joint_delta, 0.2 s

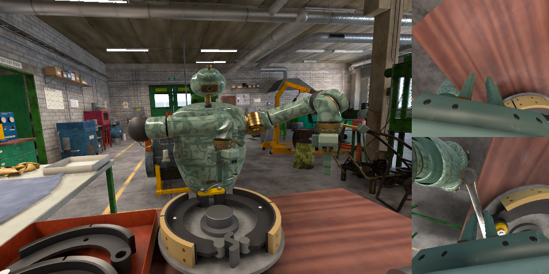R joints 109 8 -89 103 -122 114 108, 421 20 104, -2 -5 -100, 77 63 -4, 17. L joints 141 57 -125 98 -103 102 -124, 523 349 155, 0 1 -100, 80 -59 -1, 26. Torso joints 204. Base. Camera 1092 -60 358, -99 4 -14, 4 100 -4

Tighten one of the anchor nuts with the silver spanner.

R499512507522485485511483 L499500500497501499498500 B500500500
